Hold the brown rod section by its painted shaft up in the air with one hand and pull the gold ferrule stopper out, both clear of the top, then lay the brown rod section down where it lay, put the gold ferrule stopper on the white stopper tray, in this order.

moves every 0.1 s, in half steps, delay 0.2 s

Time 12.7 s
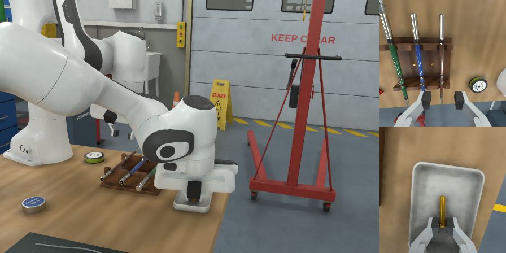C517 R506611448501596529600500496011e405525380 L453581483491599493403493525036e385448522

hold
L500500500
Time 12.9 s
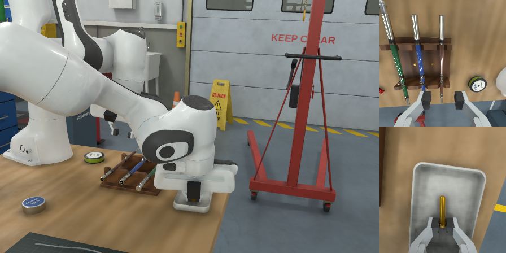C517 R505611449501596529600500496011e405525380 L453581483491599493403493525036e384448523

hold
R501500502500500500515
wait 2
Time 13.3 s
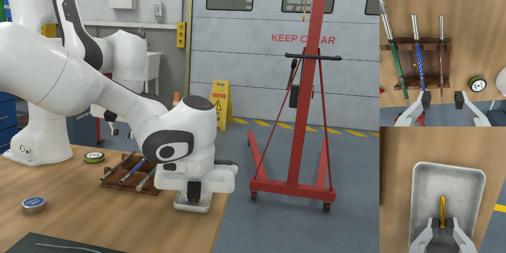C517 R506611448501596529600500496011e405525380 L453581483491599493403493525036e384448522

hold
hold
